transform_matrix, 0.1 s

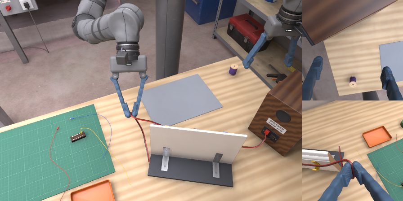R 712 -179 176, 64 0 -77, 6 -100 6, 0. L 540 269 193, 0 0 -100, 0 -100 0, 124. Camera 1111 -128 710, -64 1 -77, 4 100 -2
right matrix: 0.763 0.063 0.644 0.712 0.085 -0.996 -0.004 -0.179 0.641 0.058 -0.765 0.176; gripper: 0.000
left matrix: 1.000 0.001 0.001 0.540 0.001 -1.000 -0.001 0.269 0.001 0.001 -1.000 0.193; gripper: 0.124

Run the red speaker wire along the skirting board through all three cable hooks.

right matrix: 0.763 0.063 0.644 0.712 0.086 -0.996 -0.004 -0.184 0.641 0.058 -0.765 0.134
left matrix: 1.000 0.001 0.000 0.541 0.001 -1.000 0.000 0.269 0.000 0.000 -1.000 0.193
